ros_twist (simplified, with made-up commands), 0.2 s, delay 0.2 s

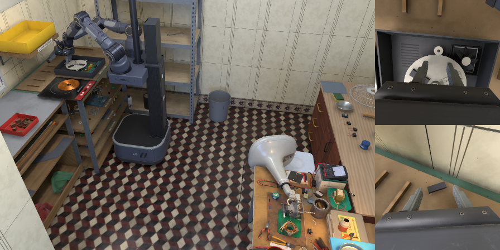R 809 -106 46, 66 39 -64, 51 -86 0, 67. L 588 -19 82, 22 0 -98, 1 -100 0, 41. Base. Camera -831 2178 1316, 14 -77 -62, -98 -19 1

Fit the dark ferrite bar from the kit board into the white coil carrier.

right_twist: {linear: {x: 0.054, y: 0.043, z: -0.052}, angular: {x: 0.04, y: 0.01, z: 0.00}}
right_gripper: {position: 0.067}
left_twist: {linear: {x: 0.000, y: 0.000, z: 0.000}, angular: {x: 0.00, y: 0.00, z: 0.00}}
left_gripper: {position: 0.041}
cmd_vel: {linear: {x: 0.000, y: 0.000}, angular: {z: 0.00}}
